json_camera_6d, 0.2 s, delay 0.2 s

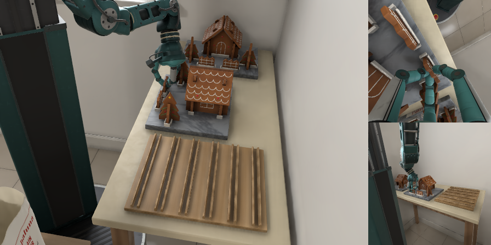R -56 -136 1148, -11 70 70, -33 -69 64, 4, tips 0 -8 150, 13 8 153, -7 4 149. Base. Camera 658, 5 -78 -62
{"arm": {"position": [-0.056, -0.136, 1.148], "rotation": [-0.936, 0.167, -0.310, -0.335, -0.691, 0.640], "gripper": 0.004, "thumb": [0.000, -0.008, 0.150], "index": [0.013, 0.008, 0.153], "middle": [-0.007, 0.004, 0.149]}, "base": [0.000, 0.000, 0.000]}

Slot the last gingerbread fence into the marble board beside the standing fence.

{"arm": {"position": [-0.056, -0.140, 1.145], "rotation": [-0.936, 0.167, -0.310, -0.335, -0.691, 0.641], "gripper": 0.041, "thumb": [0.000, -0.029, 0.153], "index": [0.025, 0.015, 0.152], "middle": [-0.026, 0.015, 0.153]}, "base": [0.000, 0.000, 0.000]}
